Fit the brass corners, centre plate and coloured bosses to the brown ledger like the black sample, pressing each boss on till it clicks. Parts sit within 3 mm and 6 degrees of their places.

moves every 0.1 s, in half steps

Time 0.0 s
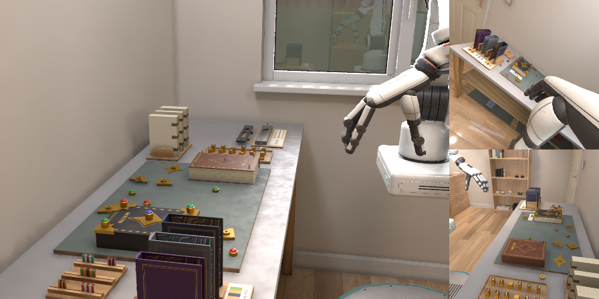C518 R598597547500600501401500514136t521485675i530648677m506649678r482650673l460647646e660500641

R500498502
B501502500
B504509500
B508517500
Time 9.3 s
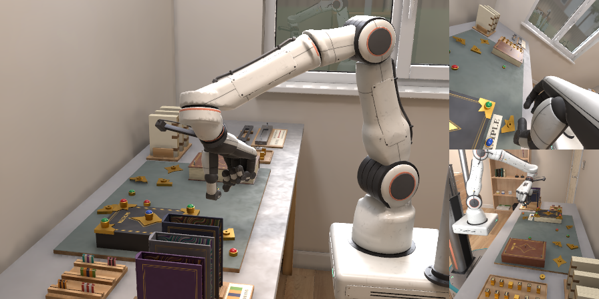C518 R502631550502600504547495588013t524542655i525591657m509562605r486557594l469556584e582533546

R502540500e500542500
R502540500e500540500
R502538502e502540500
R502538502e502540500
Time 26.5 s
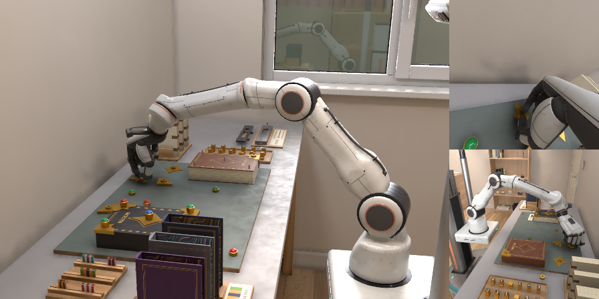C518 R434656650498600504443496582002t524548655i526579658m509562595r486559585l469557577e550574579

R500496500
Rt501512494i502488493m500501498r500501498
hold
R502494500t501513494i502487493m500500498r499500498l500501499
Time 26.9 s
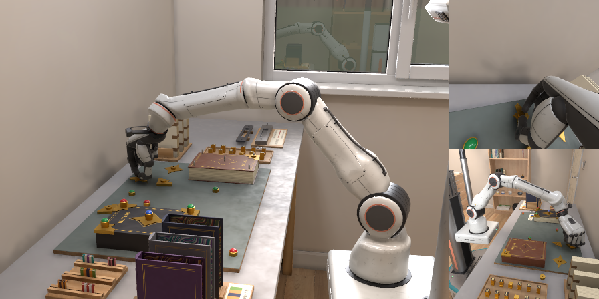C518 R433656650498600504443496582002t524548655i526579658m509563593r486560583l470558575e550574579

R502488500t502513494m500500498r500500498l500501498
R504476500500496500500t501510495i502490494m500500497r500501497l500501498
R506466502500492500500t501507497i501492496m500501497
R512454508500486500500l500500499
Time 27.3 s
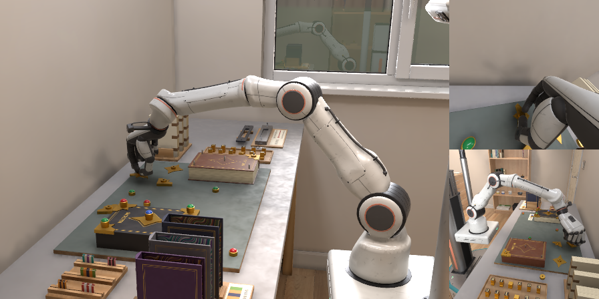C518 R434652650498600504440496580002t524548655i526579658m509564590r486561580l469559573e551573579

R522450514500480500500
R536448526500474502500t501509496
R550450536500468502500t501510496i502490495
R562460545500464500500t501511495i502489494
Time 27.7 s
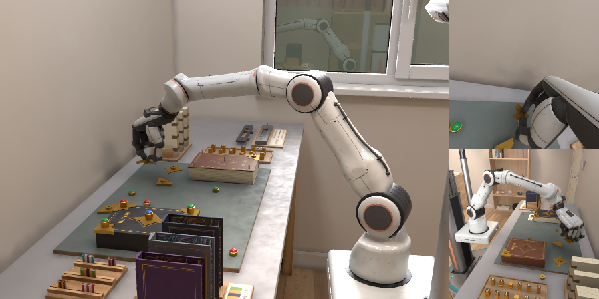C518 R441642655497600504426495567003t524548655i526579658m509564589r486561580l469559572e559568581

R568468551498460500500t502513494i503488493
R570478553498460500500t502514493i503486492
R570484553498460500500t502515493
R572488553498458502500
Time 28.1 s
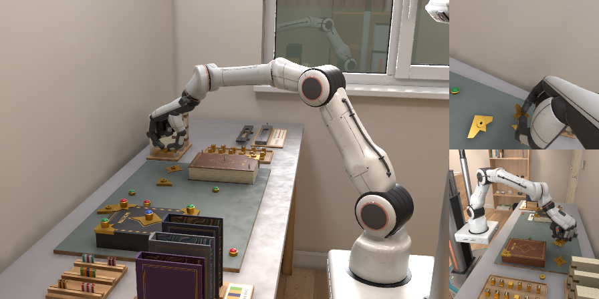C518 R455637666497600502409496542003t525548655i527579658m509564589r486561580l469559572e567567587

R575492557498456502500
R579494561500454500500
R583500563498456500500
R585506563498458500500
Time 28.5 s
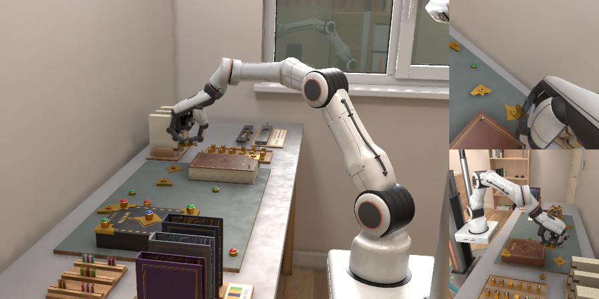C518 R472636680495600501401495509003t525548655i526579658m509564589r486561580l469559572e571571598

R568516549498466498500
R544524530498478498500
R522524512498488498500
R510514502
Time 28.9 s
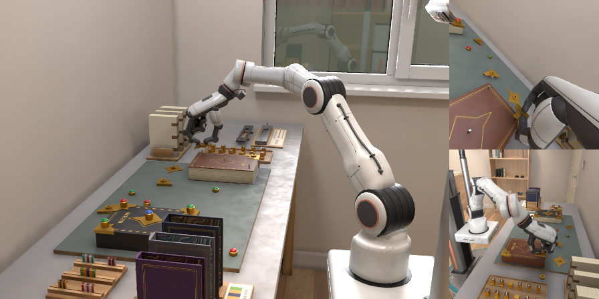C518 R482640687495600500401495490003t525548655i526579658m509564589r486561580l469559572e572577607

R502506498
hold
hold
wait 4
R502496496
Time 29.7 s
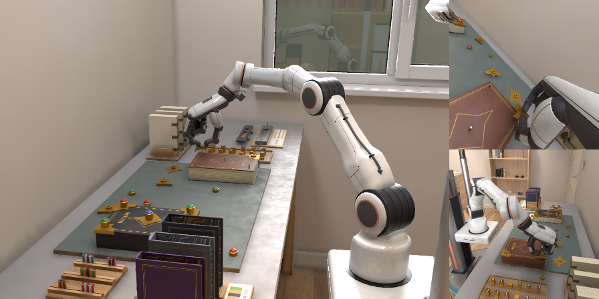C518 R482641687496600499401496490003t525548655i526579658m509564589r486561580l469559572e571578608

R502496494
hold
hold
hold
R500498498
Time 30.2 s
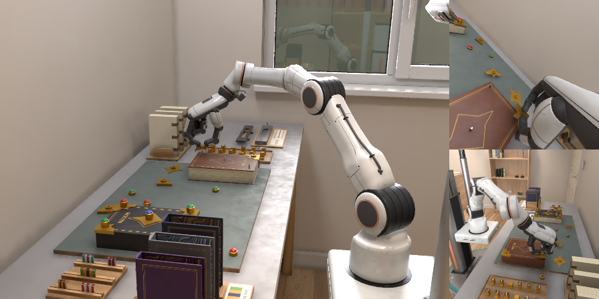C518 R482641687496600499401496490003t525548655i526579658m509564589r486561580l469559572e571577607

R498500496
R498500494
R500500496
R502502498
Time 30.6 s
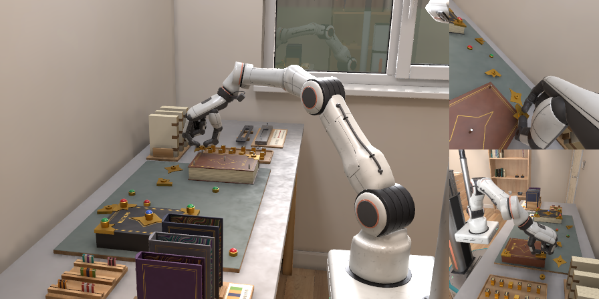C518 R482641687496600499401496490003t525548655i526579658m509564589r486561580l469559572e571577607

R502504498
R502506498
R502506498
R502508498
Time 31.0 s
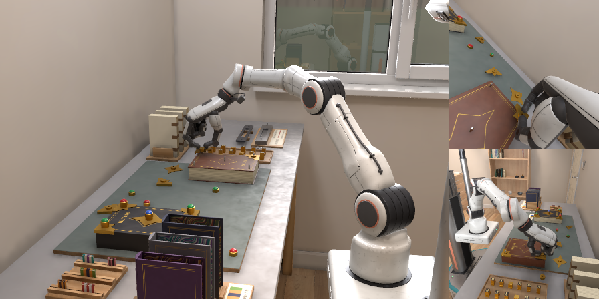C518 R482643687496600500401496490003t525548655i526579658m509564589r486561580l469559572e571577607

R502510498
R500510498
R500508498
R500508496
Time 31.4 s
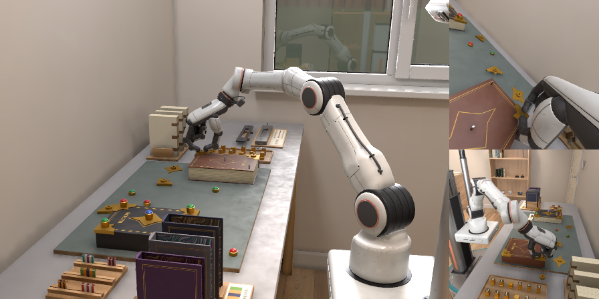C518 R482646687496600499401496490003t525548655i526579658m509564589r486561580l469559572e571578608

R502506496
hold
hold
R500496498t502511495i502490494
Rt500503499i500497499
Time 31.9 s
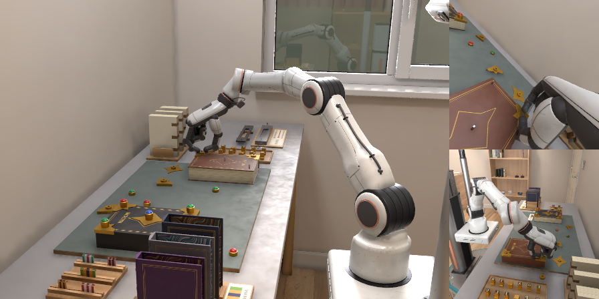C518 R482647687496600499401496490003t525548655i527579658m509564589r486561580l469559572e571578607

R502496498t500499500i500501500
Rt500498500i500502500
Rt500497500i500503500
Rt500495500i499508500m500499505r500499502l501498503
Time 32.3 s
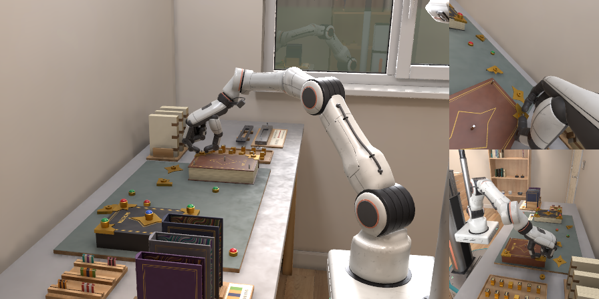C518 R482646687496600499401496490005t525546655i527581658m509564589r486561580l469559572e571577607

Rt500498499i499506499m500498510r500495505l501496504
Rt500502499i499504499m500497511r500497508l501498507
R500494498t500502500i499502499m499499509r500499505l501499505
R500482498t500496500i499507499m499500506r500500503
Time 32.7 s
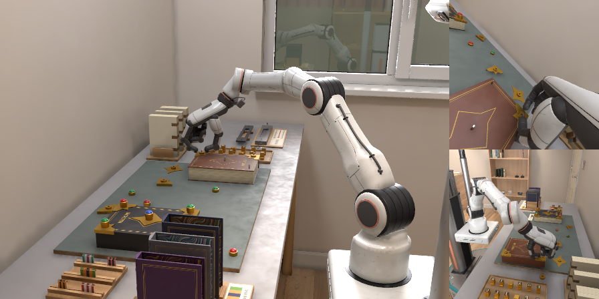C518 R482646687496600499401496490007t525545655i525587657m509561601r486557587l469556579e571578607

R498470492500502500500t500493500i499507500m500500503r500500503l500500502
R482464468500512500500m500500502l500500502
R465468440500522500500r500500503l500500502
R447480414500532500500m500501501r500500503l501500502
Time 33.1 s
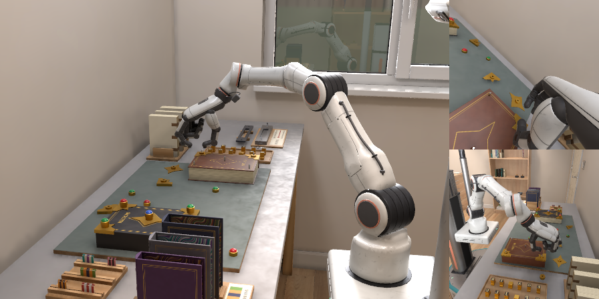C518 R478640680496600499400496499018t525539655i524594657m509561604r486557590l469556582e572572601

R439492401500538500500r500500503l501500503
R437502399502542500500t500501500m500500501
R441506405502540500500
R445516411502536500500r500500501
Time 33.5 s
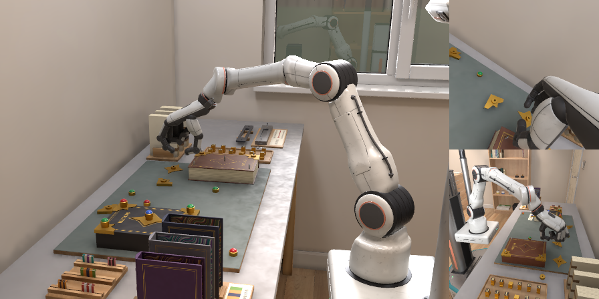C518 R464640660496600500404496529018t525539655i524594657m509562605r486557593l470556584e573562584

R451524420502532502500
R459530432500528502500
R470536452500522500500
R482540472500516500500
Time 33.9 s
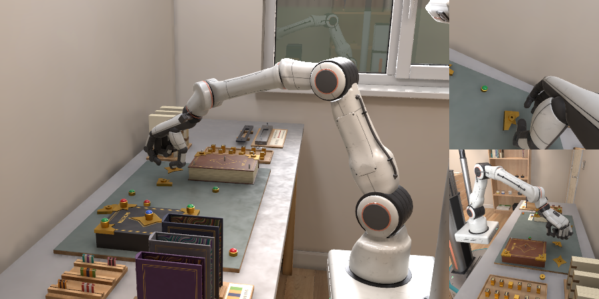C518 R455647645496600502413496549017t525539655i524594657m509562606r486557594l470556584e572560576

R494528488
R500514496
hold
R502500500500500500500
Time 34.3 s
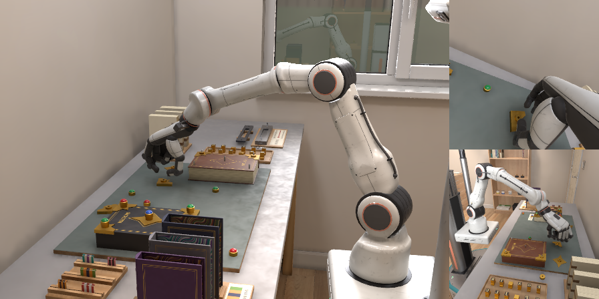C518 R454652644496600502414496552017t525539655i524594657m509562606r486557594l470556585e570561575

hold
hold
R502498498
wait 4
R502498500
R502498502
hold
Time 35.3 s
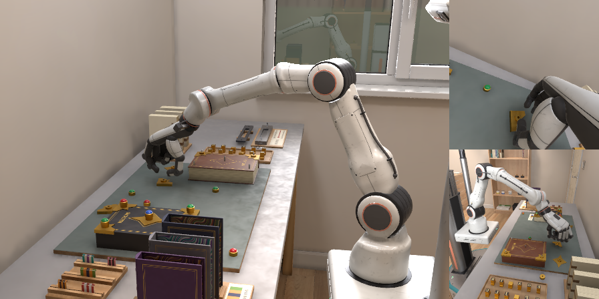C518 R454652644496600502415496552017t525539655i524594657m509562606r486557594l470556585e570561576

hold
hold
R504510496t500504500i501495500
R504520494t500505500
R502522496500498500500i501494500
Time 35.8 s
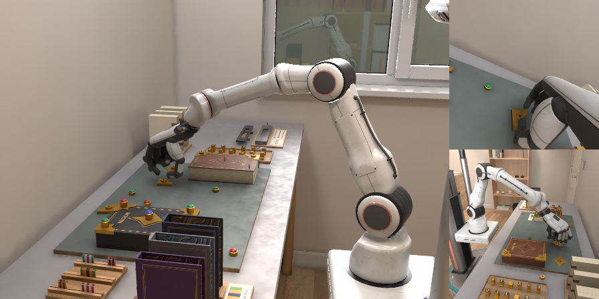C518 R454654644496600502415496552013t525542655i525591657m509562606r486557594l470556585e570561576

R502516498i500494500
R502510500t500502500i500494500
Ri500494500
Rt500503500i501494499
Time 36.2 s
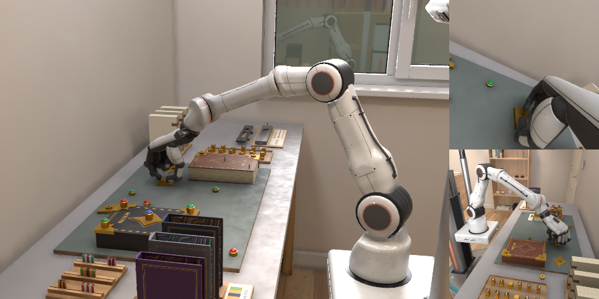C518 R454657644497600502414496551006t525545655i525584657m509561605r486557594l470556585e569561576

R502498498t500504500i501494499
Rt500504500i501494500
Rt499504500i500495500
Rt500502498i500498498r500500499
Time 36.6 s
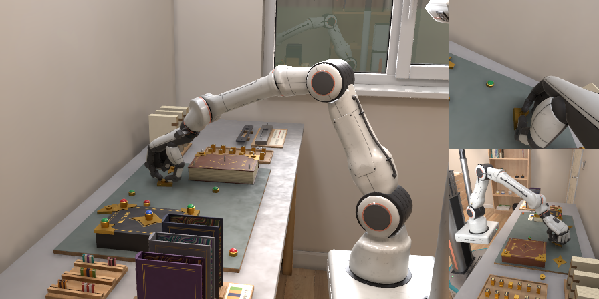C518 R454657644496600502414496551001t524547656i526579658m509561605r486557594l470556585e570561576

Rt501507496i501493495m500500496r500500496l500500497
Rt502512493i503488492m500499495l501500496
Rt502513494m500500495r500500496l501501496
Rt501515494i502486493m500500495r500500496l501501496
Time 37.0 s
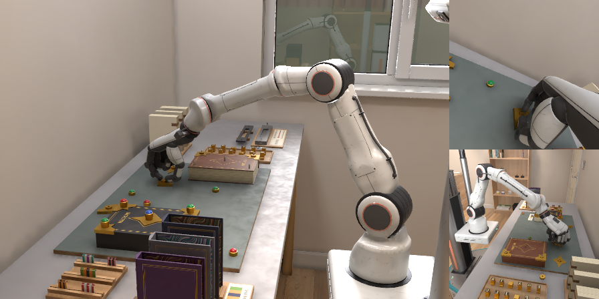C518 R454657643496600502414496551001t525548654i527580657m509561601r486557590l470556581e569561576

Rm500500495r500500496
R502496500m500500496r500501496l500501497
Ri503486492m500500496r500501496l500501497
R502496500m500500496r499501496l500501497
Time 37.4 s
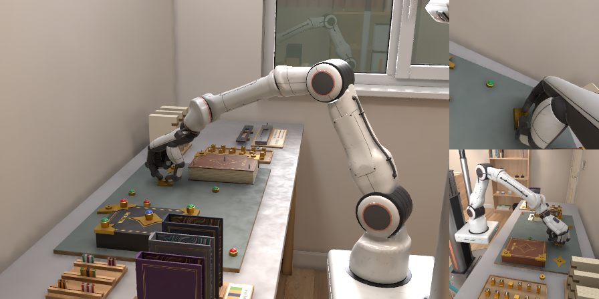C518 R454657644496600502414496551001t524548655i526580658m509561595r486558585l470558577e570561576

R502494500m500500496r499501496l500501497
Rm500501497l500501497
Rt502514493m500501497r500502498
hold
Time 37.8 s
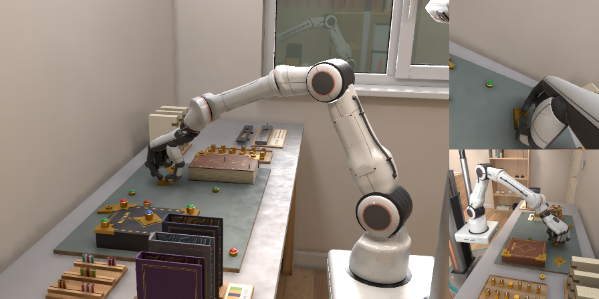C518 R454656644496600502414496551002t524548655i526580658m509562590r486559581l469559573e570561576

Rm500502498r500502499l500501499
R502496498
R502492498
R502484498
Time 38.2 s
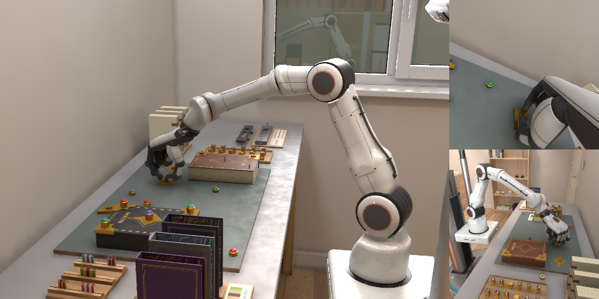C518 R454656643496600502414496551003t524548655i526580658m509564588r486561580l469560572e570561576

R502474500500502500500
R504462502500504500500
R512452504500506500500
R524446510500506500500
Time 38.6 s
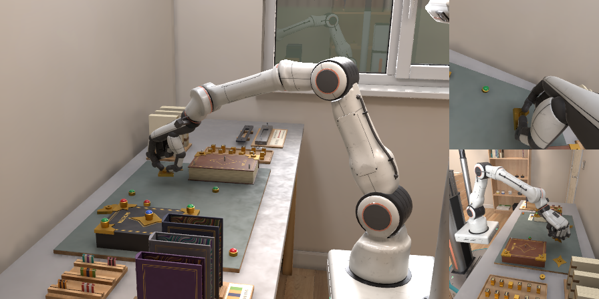C518 R456647644496600502416496554003t524548655i526580658m509564588r486561580l469560572e572560574

R542446520500508500500
R560454531500512500500
R576468539500514500500
R580484543500512498500
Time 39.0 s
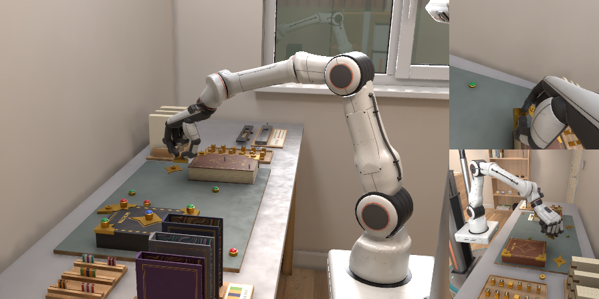C518 R469639652496600503421495561003t524548655i526580658m509564588r486561580l469560572e580556572

R568496537500510498500
R550506526
R528510514500504498500
R508510502500502498500
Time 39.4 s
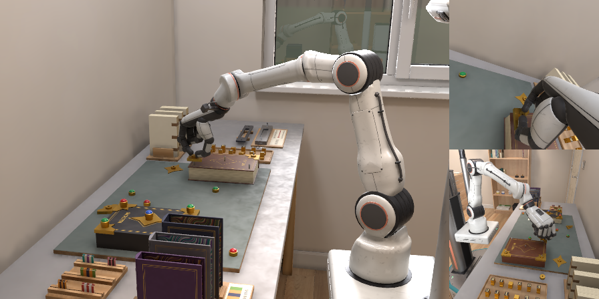C518 R478640657496600502424496565003t524548655i526580658m509564588r486561580l469560572e585555571

R500504498
hold
hold
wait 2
R502500500500498500500
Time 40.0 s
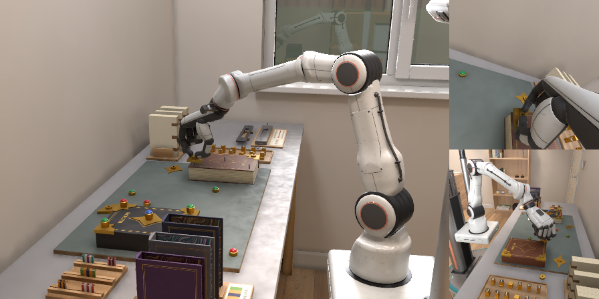C518 R478641656497600503424496565003t524548655i526580658m509564588r486561580l469560572e584555571

R502502498500496500500
R500502498500496500500
R500502498
R502502500
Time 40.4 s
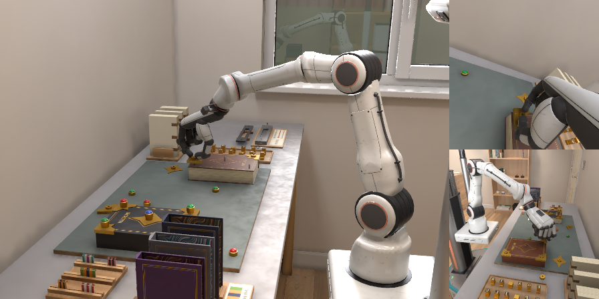C518 R478641656497600503422496563003t524548655i526580658m509564588r486561580l469560572e584555571

R502504500
R502506498
R502508498
R502510498
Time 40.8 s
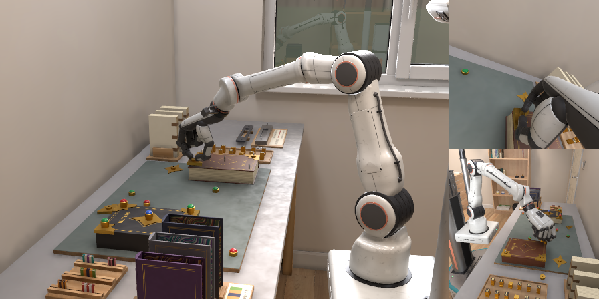C518 R478643656497600503422496563003t524548655i526580658m509564588r486561580l469560572e584555571

R502510500
R500510500
R500508500
R502508498
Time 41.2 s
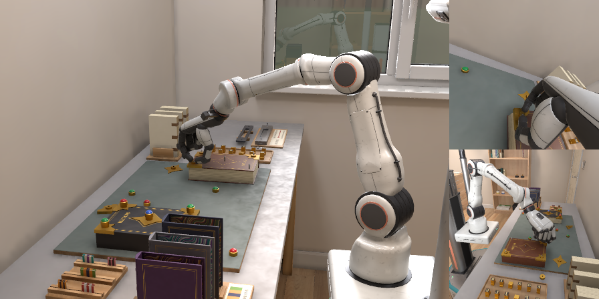C518 R478646656497600502422496563003t524548655i526580658m509564588r486561580l469560572e583555572

R502506498
hold
hold
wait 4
Rt502510496i502489494
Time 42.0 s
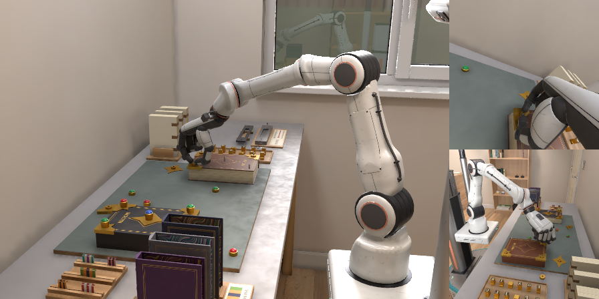C518 R478647656497600502422496563003t525548655i526580658m509564588r486561580l469560572e583555572

Rt500503499i500497498
Rt500499500i500501500
Rt500498500i500502500
Rt500497500i500503500
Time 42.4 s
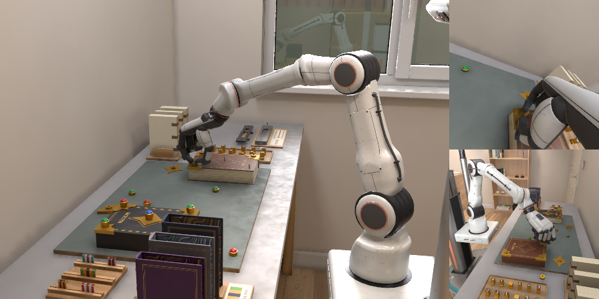C518 R478647656497600502422496563004t525547655i526580657m509564588r486561580l469560572e583555572

Rt500496500i499506500m500499503r500499502l500499502
R500496500t500498500i499506500m500499508r500498506l500500504
Rt500501499i499504499m500499508r500498505l500498505
R502494498i500502499m500500509r500498509l501497508
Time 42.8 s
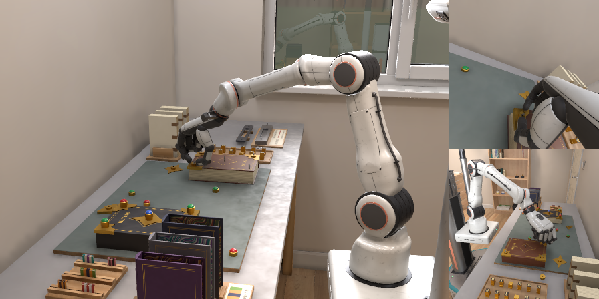C518 R478647656497600502422496563009t525544655i525587657m509563595r486559585l468559576e583555572

R502484498t500495500i499507499m500500508r500499507l501498505
R498474494t500493500i499507500m500499507r500499506
R482468476500504502500r500500503l501500502
R462470454500510500500m500499502r500500502
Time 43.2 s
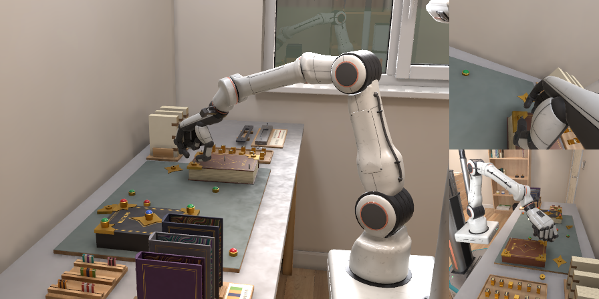C518 R476642654496600502423496564017t524539654i524594657m509562604r486557592l469557582e584555570

R441480429500514500500l500500502
R429490413500518500500l500499502
R425496409500520500500
R423500407500522500500l501499501
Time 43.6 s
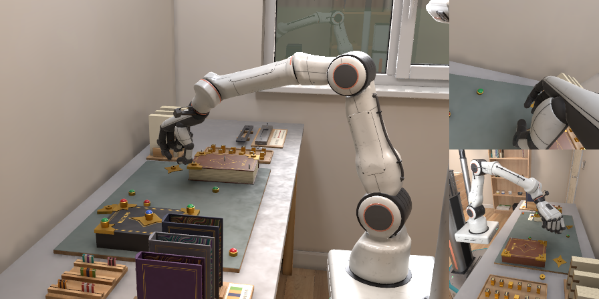C518 R462639637497600503432496573018t524538654i524594657m509561605r486557594l469556584e579555567

R423502409500524500500
R425502409500524500500
R425504409498522500500
R425508411498522500500
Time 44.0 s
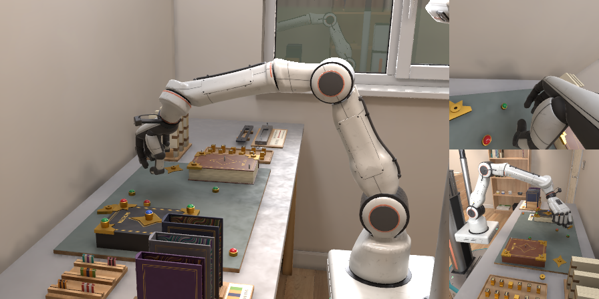C518 R444640617498600504447496585018t525538654i524594657m509561605r486557594l470555584e567560563

R427512411500522500500
R427516411500520500500
R433524417498518500500
R441532427498516500500
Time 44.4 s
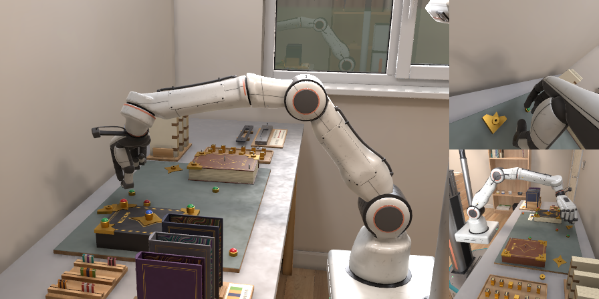C518 R428644598498600504462495592018t525538654i524594657m509561605r486557594l470555584e549570558

R458536450500512500500
R476534472500506500500
R490524490498502502500
R498512498
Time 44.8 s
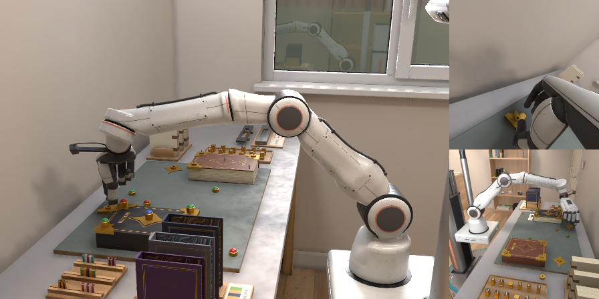C518 R421651590499600505468495595018t525538654i524594657m509561605r486557594l470555584e541578555

R502504502
R504500502500500500500
hold
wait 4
R502496502
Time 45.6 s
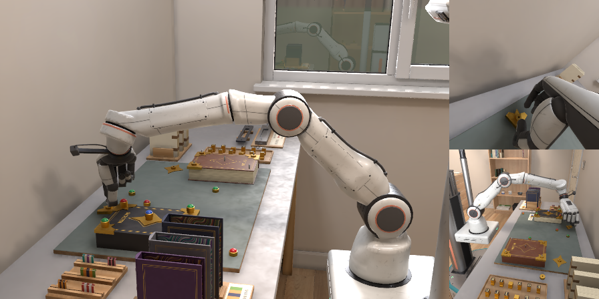C518 R421652591499600504468495595018t525538654i524594657m509561605r486557594l470555584e541577555

hold
hold
hold
R500510500500498500500t500504500i500496500
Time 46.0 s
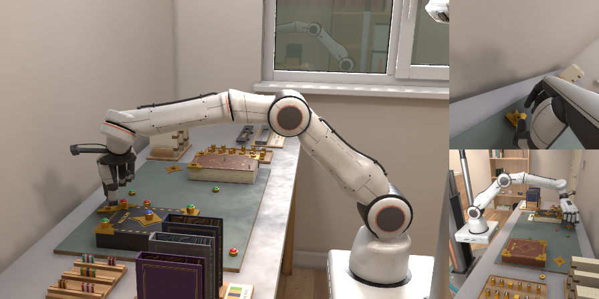C518 R421652591498600504468495594018t525538654i524594657m509561605r486557594l470555584e541577555

R500520498t500505500i501495500
R500522498i501495500
R500516500t500503500i501495500
R502510500i500495500
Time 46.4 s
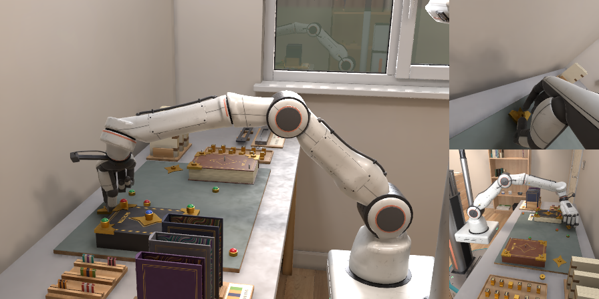C518 R421656590499600504467496594009t525544654i525588657m509561605r486557594l470555584e540578555

R502504500t500502500i500495500
Rt499503500i500495500
R502498502t500503500i501495500
Rt500504500i501495500
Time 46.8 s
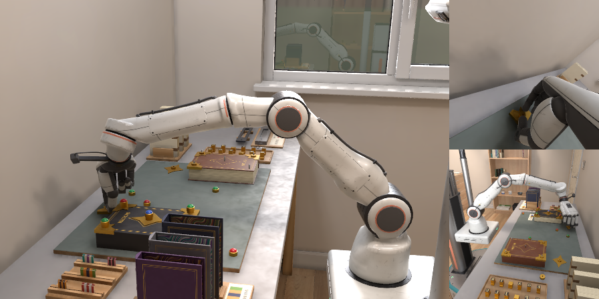C518 R421657590499600504467495594003t524547654i526582657m509561605r486557594l470555584e540578555

Rt500504500i500495500
Rt500504500i500495500
Rt500502499i500497498
Rt501503498i501496497m500501498r500500498l500500498
Rm500500497r500500496l500501497
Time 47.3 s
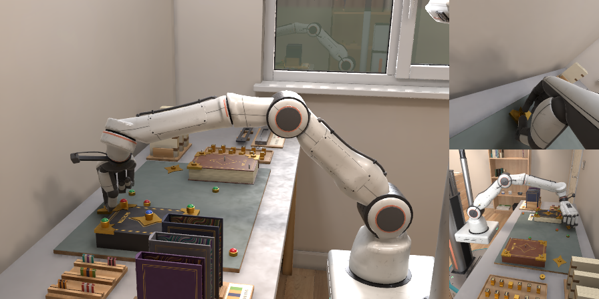C518 R421657590499600504467496594002t524548655i526580657m509562604r486557593l470555583e540578555

Rt501506498i501494497m500500496l500501497
Ri501493497m500500496r500501496l500501497
R502498500
R502496500t500508497i501492496m500500497r499501497l501500497
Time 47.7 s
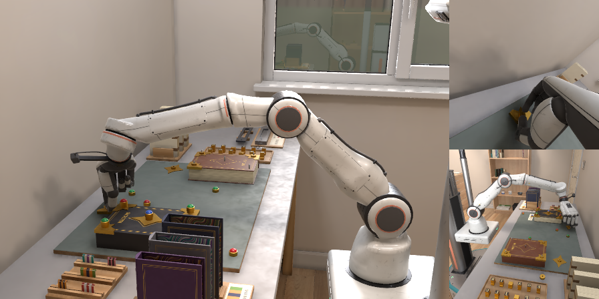C518 R421657590499600504467496594002t524548655i526580657m509562599r486558588l469557580e540578555

hold
R502494500t501509496i502491495m500500497r500501497l500501498
hold
Rt501510496i502490495m500501497r500501498l500501498
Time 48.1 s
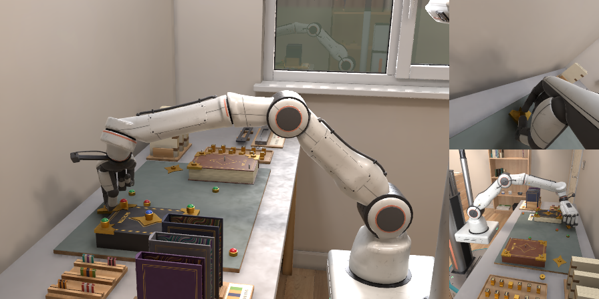C518 R421656590499600504467496594002t524548655i526580657m509562596r486559585l469558577e540578555

hold
Rt501512495i502489494m500501498r499501498
hold
R502492502t501513494i502488493m500500498r500501498l501500498
R502484502
R506470502
